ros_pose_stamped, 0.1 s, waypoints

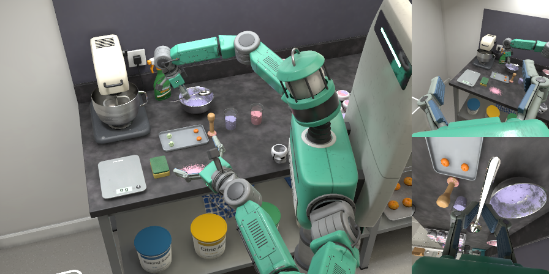R 504 -583 167, -36 -12 -92, 32 -95 0, 8. L 396 145 466, 59 -80 -7, -73 -58 35, 116. Base. Camera 273 1131 1322, 7 -78 -63, -100 -6 -4
right_pose: {position: {x: 0.5044, y: -0.5833, z: 0.1672}, orientation: {x: 0.968, y: 0.157, z: -0.192, w: 0.031}}
right_gripper: {position: 0.0082}
left_pose: {position: {x: 0.3956, y: 0.1446, z: 0.4656}, orientation: {x: 0.703, y: -0.205, z: 0.543, w: 0.411}}
left_gripper: {position: 0.1160}
base: {forward: 0.0000, left: 0.0000, turn_left: 0.000}

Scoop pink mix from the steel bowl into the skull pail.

right_pose: {position: {x: 0.5042, y: -0.5809, z: 0.1685}, orientation: {x: 0.968, y: 0.156, z: -0.194, w: 0.030}}
right_gripper: {position: 0.0002}
left_pose: {position: {x: 0.3952, y: 0.1477, z: 0.4655}, orientation: {x: 0.702, y: -0.205, z: 0.544, w: 0.411}}
base: {forward: -0.0484, left: -0.0158, turn_left: 0.028}
